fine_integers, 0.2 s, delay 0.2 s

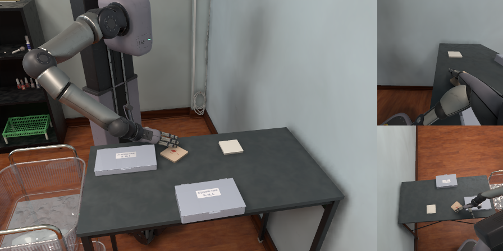R 301 -176 23, -35 62 -70, 91 40 -9, 81, tips 27 -27 95, 22 121 81, 4 129 85, -12 123 80. Camera 916 -885 676, -46 70 -54, 83 55 1
30111,-17640,2290,-13493,-19771,-4508,8060,2663,-2674,9517,2224,12149,8055,376,12864,8541,-1218,12346,7996

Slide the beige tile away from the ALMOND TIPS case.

30150,-17775,4601,-13519,-19645,-4443,8060,2659,-2757,9470,2220,12200,7973,377,12841,8601,-2419,11710,8576
